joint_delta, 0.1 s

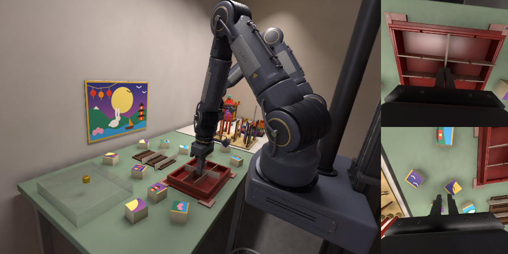R joints -16 39 -6 107 -24 40 31, 440 -131 118, 0 1 -100, 0 100 1, 14. L joints -28 49 -19 124 -22 15 41, 353 116 35, 0 0 -100, -6 100 0, 2. Torso joints 541. Base. Camera 27 704 404, 53 -80 -27, -81 -58 10

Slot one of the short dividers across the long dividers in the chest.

R500499501499501502499500 L504518499496500487501501 B500500500
